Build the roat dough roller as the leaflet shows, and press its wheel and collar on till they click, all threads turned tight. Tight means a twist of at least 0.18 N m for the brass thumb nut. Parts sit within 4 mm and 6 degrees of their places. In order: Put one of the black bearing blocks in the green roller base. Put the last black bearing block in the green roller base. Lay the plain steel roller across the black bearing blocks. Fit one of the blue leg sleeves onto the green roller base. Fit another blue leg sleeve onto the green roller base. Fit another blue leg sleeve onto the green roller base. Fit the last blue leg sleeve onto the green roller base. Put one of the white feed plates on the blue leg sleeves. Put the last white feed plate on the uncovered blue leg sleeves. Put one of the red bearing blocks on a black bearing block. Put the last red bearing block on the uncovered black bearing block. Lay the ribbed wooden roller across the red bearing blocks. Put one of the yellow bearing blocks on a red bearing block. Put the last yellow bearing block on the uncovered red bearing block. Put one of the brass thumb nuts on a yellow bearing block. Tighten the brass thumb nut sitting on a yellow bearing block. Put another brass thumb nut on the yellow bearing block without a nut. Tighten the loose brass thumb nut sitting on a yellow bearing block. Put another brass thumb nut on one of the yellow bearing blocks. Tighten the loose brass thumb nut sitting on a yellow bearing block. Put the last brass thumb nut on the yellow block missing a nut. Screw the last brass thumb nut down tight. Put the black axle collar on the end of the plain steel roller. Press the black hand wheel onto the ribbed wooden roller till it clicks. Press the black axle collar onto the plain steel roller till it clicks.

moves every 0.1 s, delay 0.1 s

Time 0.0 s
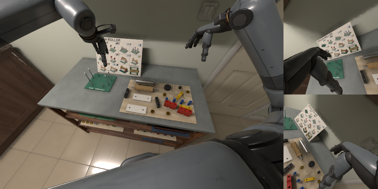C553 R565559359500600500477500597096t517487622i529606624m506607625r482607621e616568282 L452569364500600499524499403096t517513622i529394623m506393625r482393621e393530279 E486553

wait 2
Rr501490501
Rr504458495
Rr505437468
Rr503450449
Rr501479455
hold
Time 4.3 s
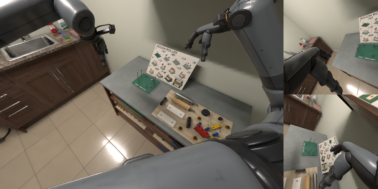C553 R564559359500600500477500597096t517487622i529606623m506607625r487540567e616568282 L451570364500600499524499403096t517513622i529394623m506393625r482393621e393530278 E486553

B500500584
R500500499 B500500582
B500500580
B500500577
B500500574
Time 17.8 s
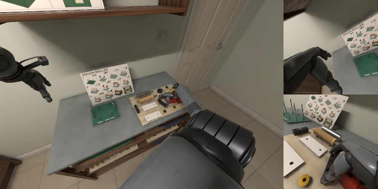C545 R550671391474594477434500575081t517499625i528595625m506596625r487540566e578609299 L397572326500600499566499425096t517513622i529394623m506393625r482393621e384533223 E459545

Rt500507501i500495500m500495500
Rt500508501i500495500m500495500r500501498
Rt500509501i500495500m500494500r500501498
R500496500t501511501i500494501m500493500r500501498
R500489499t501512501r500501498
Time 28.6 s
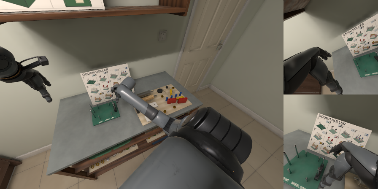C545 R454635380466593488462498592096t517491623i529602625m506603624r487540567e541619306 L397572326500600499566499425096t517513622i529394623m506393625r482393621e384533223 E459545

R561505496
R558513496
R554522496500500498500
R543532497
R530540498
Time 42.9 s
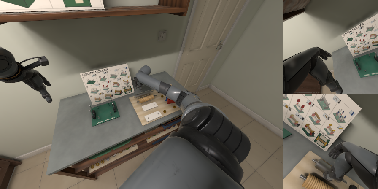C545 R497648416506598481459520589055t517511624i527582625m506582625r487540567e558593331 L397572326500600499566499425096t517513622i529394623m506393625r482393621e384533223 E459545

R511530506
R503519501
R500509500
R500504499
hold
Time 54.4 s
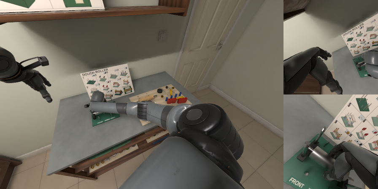C545 R420667371511598481461522590054t517511624i527582625m506582625r487540566e506600321 L397572326500600499566499425096t517513622i529394623m506393625r482393621e384533223 E459545

R500459499
R500471500
R500490500500500499500
hold
hold
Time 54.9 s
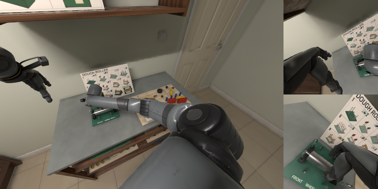C545 R420653371511598482462521590054t517512624i527582625m506582625r487540566e509599325 L397572326500600499566499425096t517513622i529394623m506393625r482393621e384533223 E459545

hold
hold
R500476499t500506500i499494500m500494500e503494508
R502455500t500511500i499489500m500488500
R516452505501503500500t500505500i500498500m500497499
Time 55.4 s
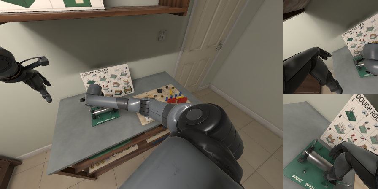C545 R420649371512598481462522590051t517513624i527581625m506581625r487540566e509597326 L397572326500600499566499425096t517513622i529394623m506393625r482393621e384533223 E459545

R533463509501506500500t502523495i499490498m500490496r500500498
R549481514502509500500t500502500i500495500m500496500r500500501
R559498517502511500500t499500501r500500501
R564505518502511499500t501513497i499492499m500493499r500500499
R563506518502511499500t500498500i500501500m500500501r500501500e549506498
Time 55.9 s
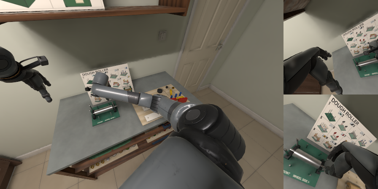C545 R439634377509598484473518595028t517525623i526570625m506570624r487540567e526599330 L397572326500600499566499425096t517513622i529394623m506393625r482393621e384533223 E459545

R562506517502512500500t500495501i500502501m500502501r500500501e548503496
R562505517502512500500i500504501m500504501r500500501
R562505517502511499500
R562505518502511499500
R562506518502511500500
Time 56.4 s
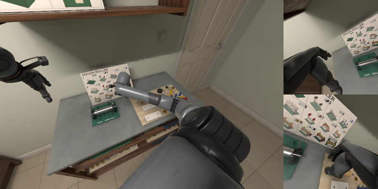C545 R477637387505599487496514599030t517524624i526570625m506570625r487540567e556601325 L397572326500600499566499425096t517513622i529394623m506393625r482393621e384533223 E459545

R561506517502511500500
R562505517502512499500
R561505517502512499500e533491487
R561506517502511499500
R562505517502511499500
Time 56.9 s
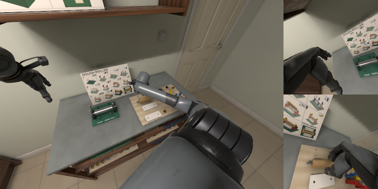C545 R507640396503599489516510598030t517524624i526570625m506570625r487540567e572599319 L397572326500600499566499425096t517513622i529394623m506393625r482393621e384533223 E459545

R562505517503512500500
R562505517503512500500
R562505517502511500500
R561505517502511499500e515492490
R561506517503511499500e513492492
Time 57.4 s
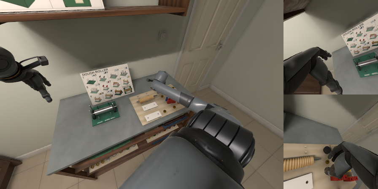C545 R541643405501600493536506593030t517524624i526570625m506570625r487540567e584595310 L397572326500600499566499425096t517513622i529394623m506393625r482393621e384533223 E459545

R561505517503511499500
R561506517502512500500
R561505517503512500500
R561506517503511499500
R559508516502511499500e499494507
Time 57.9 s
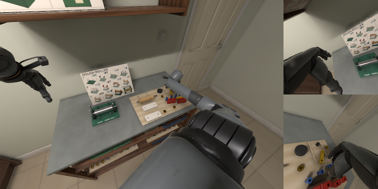C545 R575646414500600497556503583030t517524624i526570625m506570625r487540567e588593308 L397572326500600499566499425096t517513622i529394623m506393625r482393621e384533223 E459545

R549517514502509500500
R537525511502507499500
R519525505
R506518502501501499500
R500511500
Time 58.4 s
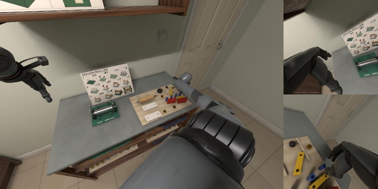C545 R598656420500600499567501574030t517524624i526570625m506570625r487540567e585593312 L397572326500600499566499425096t517513622i529394623m506393625r482393621e384533223 E459545

R499505499
R499501500
hold
hold
R499500500
hold
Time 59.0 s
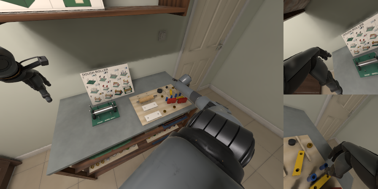C545 R598659420501600500567500574030t517524624i526570625m506570625r487540567e584594312 L397572326500600499566499425096t517513622i529394623m506393625r482393621e384533223 E459545

hold
hold
R500507500500500501500
R500514499
R499517499500500501500
R499515500
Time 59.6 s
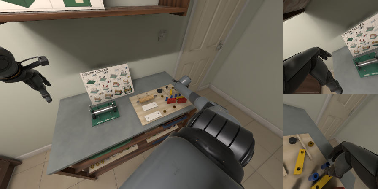C545 R598663420500600500567500574030t517524624i526570625m506570625r487540567e582595313 L397572326500600499566499425096t517513622i529394623m506393625r482393621e384533223 E459545

R500511500
R500506500
R500503499
hold
hold
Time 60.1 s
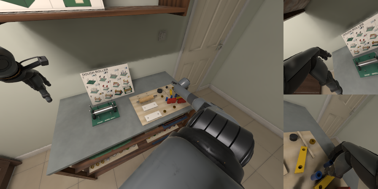C545 R598667420499600500567501574030t517524624i526570625m506570625r487540567e580597314 L397572326500600499566499425096t517513622i529394623m506393625r482393621e384533223 E459545

hold
Rt500506500i499494500m500495500
R500500500
Rt500506500i499494500m500495500
Rt500505500i499494500m500495500
Rt500505500i499494500m500495500
Rt500505500i499493500m500495500
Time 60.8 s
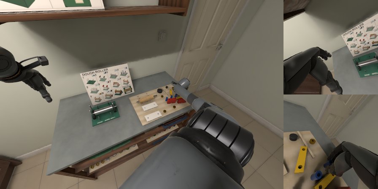C545 R598667420499600500567501574016t517531624i525562625m506564625r487540567e580597314 L397572326500600499566499425096t517513622i529394623m506393625r482393621e384533223 E459545

Rt500501500i500498500m500495500
Ri500499499m500494500
Rt500508498i499494498m500498499
Rt502518494i499489496m500495496r500500497
Rt502522492i499488496m500493495
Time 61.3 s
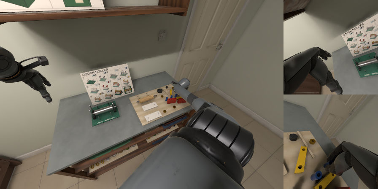C545 R598667420499600500567501574010t517532624i525559625m506558625r487540567e580597314 L397572326500600499566499425096t517513622i529394623m506393625r482393621e384533223 E459545

Rr500500497
Rt502519494i499488496r500500497
Rt503518494r500500497
Rr500500497
hold
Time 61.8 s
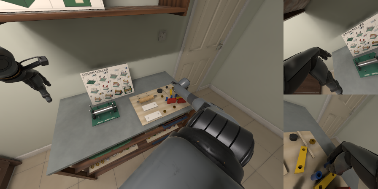C545 R598667420499600500567501574008t516535624i524558625m506559624r487540562e580597314 L397572326500600499566499425096t517513622i529394623m506393625r482393621e384533223 E459545

Rr500501497
R500495500
R500488500
R500475499r500501498
R499461499
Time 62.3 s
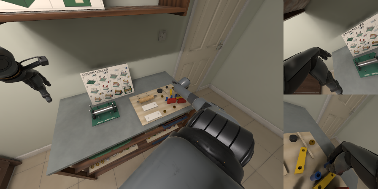C545 R598664420499600500567501574008t516535624i524558625m506559624r487541558e582595312 L397572326500600499566499425096t517513622i529394623m506393625r482393621e384533223 E459545

R490455496500499500500t503520492i499487495m500492496r500501499e519485492
R474458491500496500500t504522492i499486495m500490496e519487489
R459470485499493500500t504524490i499485494m500489495
R447483481499492500500t504525490i499484494
R441492478500491501500
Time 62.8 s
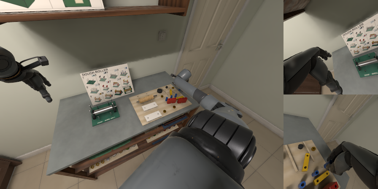C545 R588645417500600500563500578007t517535623i524558625m506559624r486542556e590591308 L397572326500600499566499425096t517513622i529394623m506393625r482393621e384533223 E459545

R439494478500490501500e501505493
R439494478499491500500e499503498
R439495478499491500500
R439495478500490501500
R439494478500490501500
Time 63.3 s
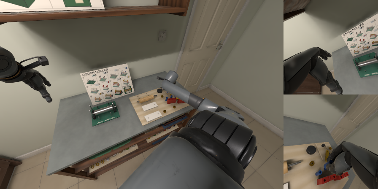C545 R556640405500600501549499587007t517535623i524558625m506559624r486542556e590593305 L397572326500600499566499425096t517513622i529394623m506393625r482393621e384533223 E459545

R439494478499490500500e488506510
R440494478499491500500t504523491i499485494m500490495e486505513
R440494478500491501500t504525490i499484494m500489495e483506513
R441494479500490501500e480508514
R441494479499490500500e476509516
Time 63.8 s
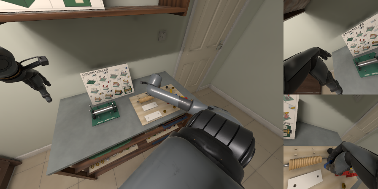C545 R523637394500600501533499594007t517535623i524558625m506559624r486542556e583597310 L397572326500600499566499425096t517513622i529394623m506393625r482393621e384533223 E459545

R440494478499491500500e472509517
R440493478500491500500
R440493478500490501500
R441494478500490501500
R441494478500491500500e461506515
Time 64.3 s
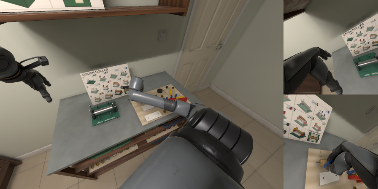C545 R490633382500600501516499599007t517535623i524558625m506559624r486542556e567602318 L397572326500600499566499425096t517513622i529394623m506393625r482393621e384533223 E459545

R440494478500491500500e458503514
R440494478499490500500e457503511
R441494478499490501500e456502508
R441494478500491501500e455500506
R446502480500492501500e459499503
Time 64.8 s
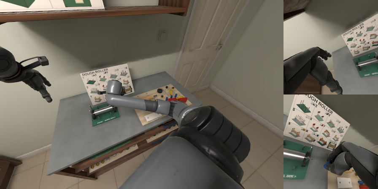C545 R457630370500600500498500600007t517535623i524558625m506559624r486542556e544604325 L397572326500600499566499425096t517513622i529394623m506393625r482393621e384533223 E459545

R456518484500493500500
R472532490500495500500
R488540495
R498538499
R502527500
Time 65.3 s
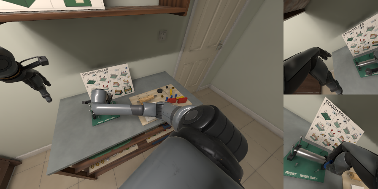C545 R437641363500600500487500599007t517535623i524558625m506559624r486543556e529606324 L397572326500600499566499425096t517513622i529394623m506393625r482393621e384533223 E459545

R502515500500500501500t504522491i499485494m500490495
R501508500t504518494i499487495m500492496
R500504500
R500501500
hold
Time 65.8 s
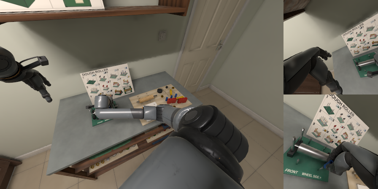C545 R437650363500600500487500599007t517534624i524558625m506559624r486543556e530608322 L397572326500600499566499425096t517513622i529394623m506393625r482393621e384533223 E459545

hold
R500499498501500502500
R499500497502500503500
R499505498
R500509499501500501500
